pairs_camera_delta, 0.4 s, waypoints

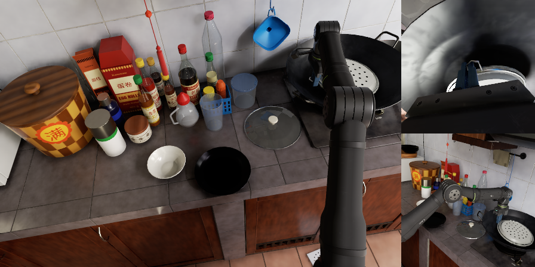R 450 -203 1156, 12 61 78, -7 -78 62, 3. Camera 1821, -13 -61 -78

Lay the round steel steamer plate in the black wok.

position x=+3 y=+16 z=+20 rotation rx=+0.0 ry=+0.8 rz=-0.6 grip=-3
